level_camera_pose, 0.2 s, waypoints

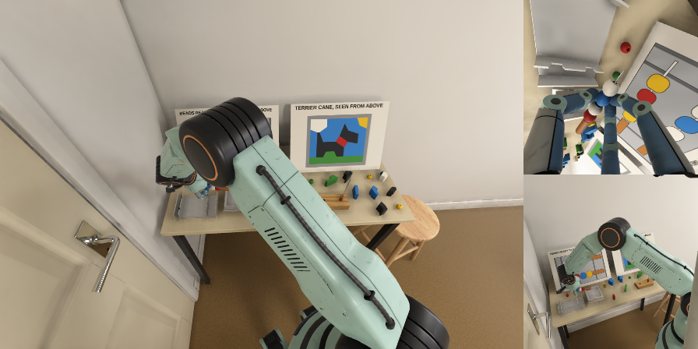R -209 656 529, 16 85 51, 9 -53 85, 10, tips 0 -28 146, 6 2 147, -5 2 147. Base. Camera 1519, 0 75 66, 100 0 0
R448664382516585551509447585010t500500500i500500500m500500500 B500500500

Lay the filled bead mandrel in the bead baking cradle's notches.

R431669380504586550496450586017t500515495i479489485m520489485 B499500500
